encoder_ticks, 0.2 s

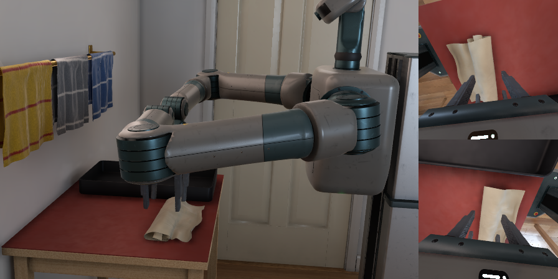R joints 89 35 -97 118 87 -71 -6, 518 -72 56, 0 23 -97, -100 2 0, 78. L joints 83 26 -89 113 85 -78 -5, 521 8 60, 0 -21 -98, 100 -2 0, 78. Torso joints 624. Base. Camera 272 1220 539, 10 -97 -23, -99 -11 3
3061,2447,947,3389,3038,1244,1979,78,2998,2345,1037,3335,3010,1157,1996,78,624,0,0,2048

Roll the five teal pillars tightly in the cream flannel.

3044,2455,941,3395,3019,1259,1978,78,2977,2344,1034,3339,2989,1177,1999,78,624,0,0,2048
